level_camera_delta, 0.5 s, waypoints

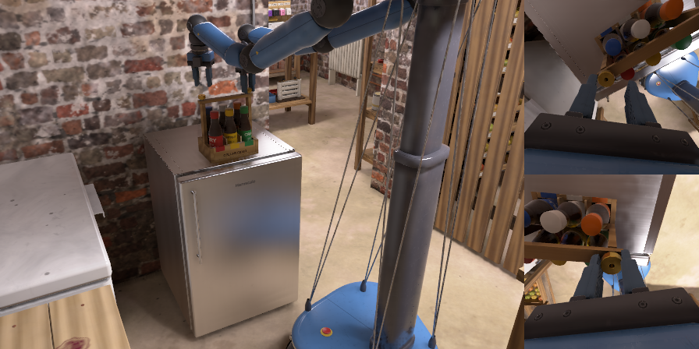R -64 511 1852, -1 100 0, 74 0 67, 29. L -237 459 1763, 2 100 8, 97 0 -25, 42. Base. Camera 1626, -1 44 90, 100 1 0

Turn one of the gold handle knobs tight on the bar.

R502502501500500500471 L491506498492430499500
